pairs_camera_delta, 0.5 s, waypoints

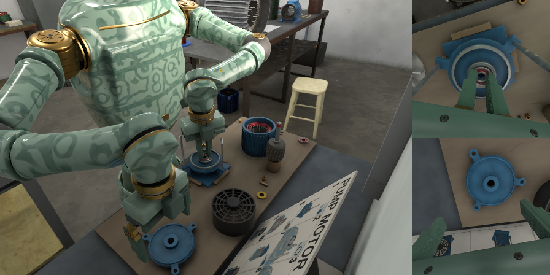R -78 178 497, 4 81 58, 58 -49 65, 110. L -5 46 754, 6 81 58, 93 -25 26, 14. Base. Camera 553, -5 -81 -58

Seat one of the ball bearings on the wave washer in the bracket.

R: position x=+0 y=+0 z=+0 | L: position x=-1 y=-16 z=-12 grip=+49 | base forward=+0 left=+0 turn_left=+0.0
